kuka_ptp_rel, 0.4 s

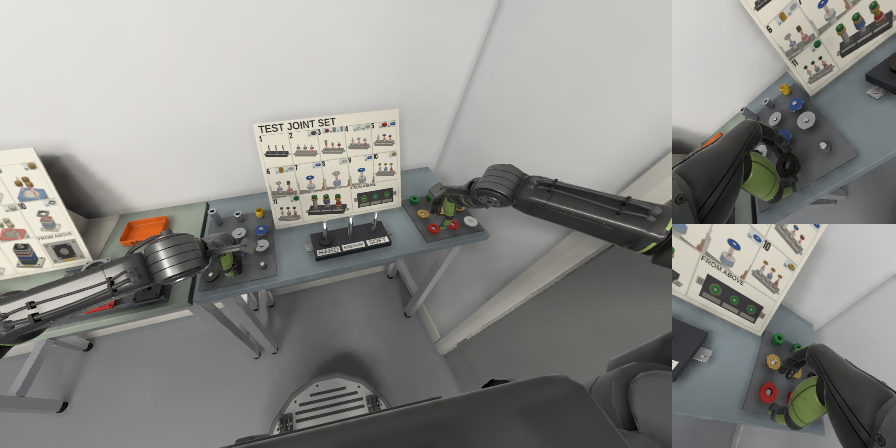R joints 82 78 -92 114 54 -59 57, 478 -377 872, 0 -1 -100, 98 -18 0, 44, tips 15 17 124, 23 76 125, 6 76 125, -10 40 66, -22 39 60. L joints 65 55 -79 129 36 -82 78, 437 185 845, 1 -1 -100, -100 -6 0, 32, tips 15 -23 124, 24 -69 125, 6 -71 125, -10 -40 61, -21 -39 55. Torso joints 365. Base. Head -10 48. Camera 100 -14 1332, 66 -12 -75, -17 -98 0

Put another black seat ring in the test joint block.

R: PTP_REL {A1 0.00, A2 -0.14, A3 -0.01, A4 -0.21, A5 0.08, A6 0.02, A7 -0.09}
R: GRIP(43.9)
L: PTP_REL {A1 9.35, A2 -7.74, A3 3.08, A4 -0.88, A5 10.08, A6 -8.99, A7 -0.04}
L: GRIP(17.3)
L: SET_middle({middle_x 0.0, middle_y 1.0, middle_z 0.1})
L: SET_ring({ring_x 0.1, ring_y -0.8, ring_z -3.0})
L: SET_little({little_x -0.3, little_y -1.3, little_z -2.3})
